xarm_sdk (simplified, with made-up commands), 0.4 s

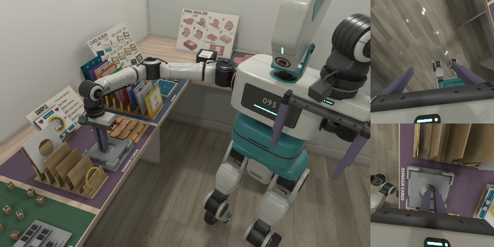R 518 -473 894, 0 0 -100, 39 -92 0, 10. L 399 187 1218, 0 0 -100, 0 -100 0, 128. Base. Camera 874 231 1603, -61 -49 -62, -65 75 4
right.set_servo_cartesian([517.6, -473.0, 893.9, 180.0, 0.1, 23.0])
right.set_gripper_position(70)
left.set_servo_cartesian([399.3, 186.6, 1218.4, 180.0, 0.0, 0.1])
left.set_gripper_position(850)
base.move(0.0, 0.0, 0.0)

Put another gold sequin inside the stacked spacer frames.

right.set_servo_cartesian([517.5, -473.1, 893.9, 180.0, 0.2, 23.0])
right.set_gripper_position(169)
